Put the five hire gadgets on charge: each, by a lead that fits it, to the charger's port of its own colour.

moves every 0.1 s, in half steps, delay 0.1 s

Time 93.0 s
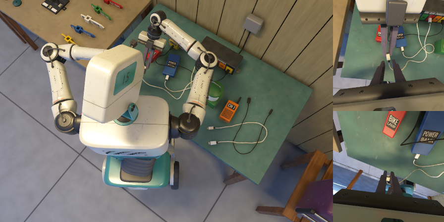C570 R465798416473584453592509462013e537753396 L461791407520594529592492462027e375738400

L506520511503500507500
L506524511502500502500
R500502500500500500500 L504520509
L503512505
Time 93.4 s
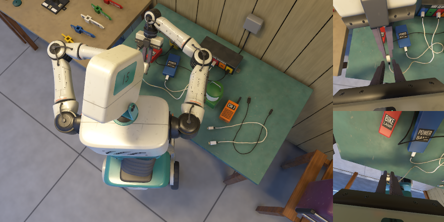C570 R465798416480585451593500462013e532750397 L463795409512594532593500462027e381738402

R498500500
hold
hold
L500500500500500500473
hold
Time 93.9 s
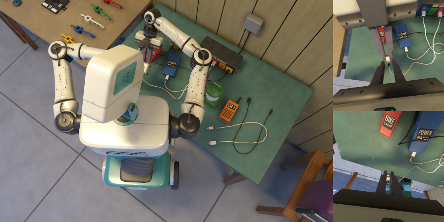C570 R465798416480585450593500462013e532750397 L463796410513594532593500462027e381739402

hold
hold
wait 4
R500500500500500500514
hold
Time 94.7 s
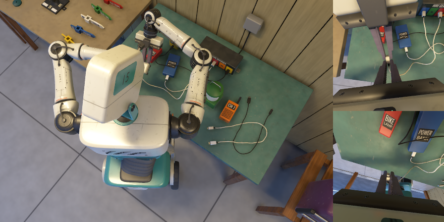C570 R465798416480585451593500462013e532750397 L463796410512594532593500463013e381739402

hold
hold
hold
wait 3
R503494507e498486502
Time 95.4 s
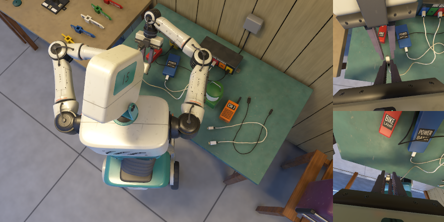C570 R465798416480585451593500462027e532750397 L463796410512594532593500462013e381739402

R507484516e491472502
R512472529e483464504
R518466541500498498500e468462505
R515470542e465466503
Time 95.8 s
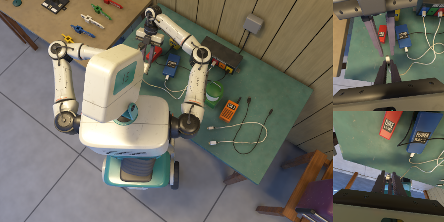C570 R467794419480584450593500462027e530745397 L463796410512594532593501462013e381738402

R511480533e474478498
R508488518e488490497
Re496494499
hold
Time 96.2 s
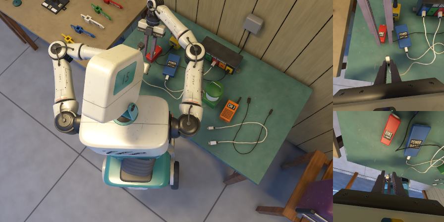C570 R469789426481585450593500463027e524740398 L463796410512594532593500462013e381739402

hold
hold
hold
hold
R504508511506504501473 L496512507500504500500
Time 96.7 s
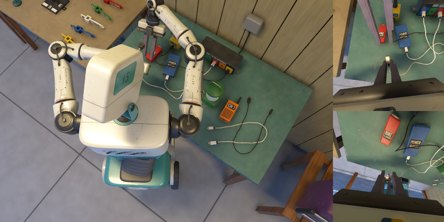C570 R470789426481585450593499463027e524740398 L463796410512594532593500462013e381738402

R509518523512506503500 L492524519500510500500
R517530536520510502500 L484538533500516500500
R522536550526516502500 L480552547500520498500
R526536559530518502500 L478560555500524498500
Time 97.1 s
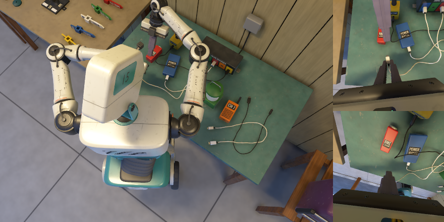C570 R472794433477590462590505457000e529740397 L461803416515594530589500454013e377742401

R528534561530518502500 L479564557500526500500
R530534562531520501500 L488564553500522500500
R530532562531520499500 L494562546500520500500
R530532562531520499500 L499548533502514498500
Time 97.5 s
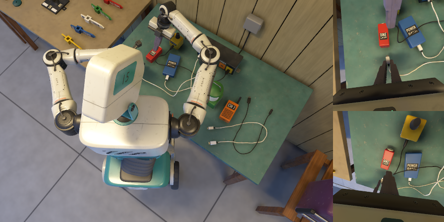C570 R479802446473595488583517447000e540742394 L457817428521594526579500439013e369751399

R530532560529520498500 L502532521502508498500
R529534555527520498500 L502514511e500502500
R527536553525520497500 Le500496500
R520532541519514498500
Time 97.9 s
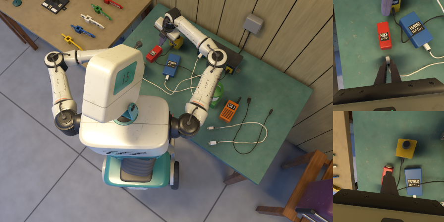C570 R485809459475596512575528440000e548743392 L457823432523594526576500435013e369755399

R513524525511508498500
R508514512
hold
hold
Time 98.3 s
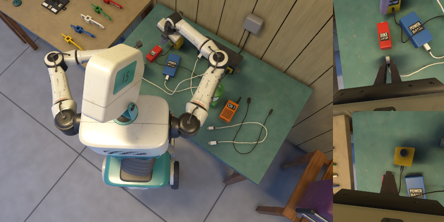C570 R488814464476595520572531438000e550745391 L457823432523594526576500435013e369755399

hold
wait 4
R498508502 L502502502
R495516503 L505506507
R491530504500498500500 L510508512498498500500
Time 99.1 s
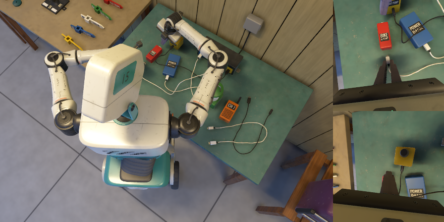C570 R487815464476595520572531438000e549745391 L458823432523594526576500435013e369755399

R489540504 L515508516
R489540502 L517504518500498500500
R490532500 L515502518
R490522498 L515500518
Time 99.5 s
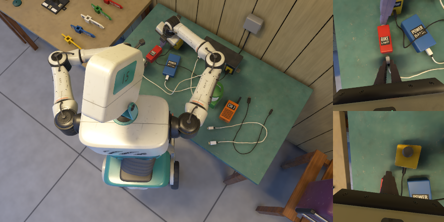C570 R485823465476595520573531438000e547749392 L461825435522594526577499436013e372756400

R494512499 L513500517
R497506497500498500500 L513498517502500498500
L516498520
L519496525505500497500
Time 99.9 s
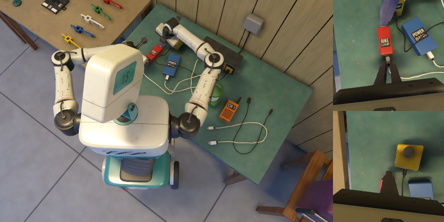C570 R486825466477595521573531439000e546751392 L463825438521595525577499436013e376756401

L521496525
L519496525
L519496525
L517496524508500493500
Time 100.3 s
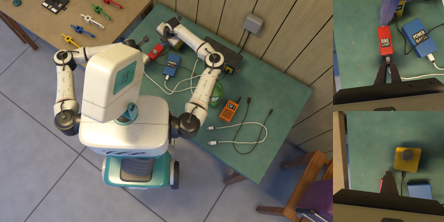C570 R487824467478595522572531439000e547750392 L464825439520595524577500436013e378756402

L516494522
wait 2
L513492517
L508492512
L502492502
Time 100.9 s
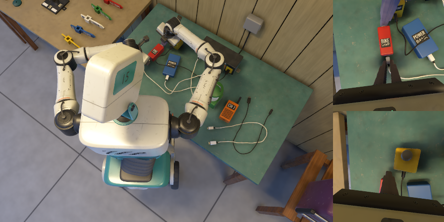C570 R487824467478595523572531438000e547750392 L464826439520595524576500436013e378756402

L493490494505500495500
L490490488
L489492485502500498500
L487496487
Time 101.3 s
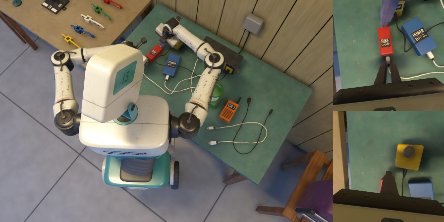C570 R485825465477595521573531439000e546751392 L462825437522594526577499436013e375756401

L488498487
hold
hold
hold
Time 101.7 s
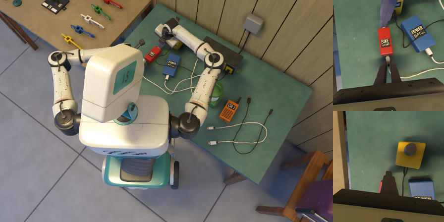C570 R484825465476595520573531439000e546751393 L460824435522594526577500436013e372756400

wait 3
L502498502
L505498505
L508500510
L511500515
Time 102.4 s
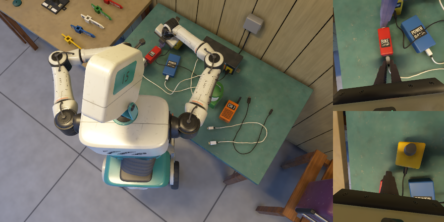C570 R484825465476595520573531439000e546751393 L461824435522594526577500436013e373756400

L513498515
L513498515
L515496518
L516496520505500497500
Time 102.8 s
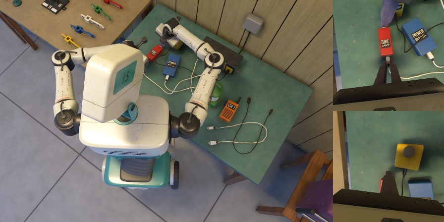C570 R485825465477595521573531439000e546751392 L463825438521595525577500436013e376756401

L518494520
L518494520505500495500
L516494520
L514494519
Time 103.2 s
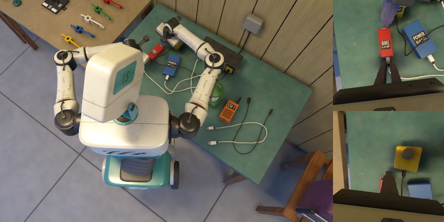C570 R487825466478595522573531439000e547751392 L464825440521595525577500436013e379756402

hold
hold
L510494512
L505494507
L498494500505496495500
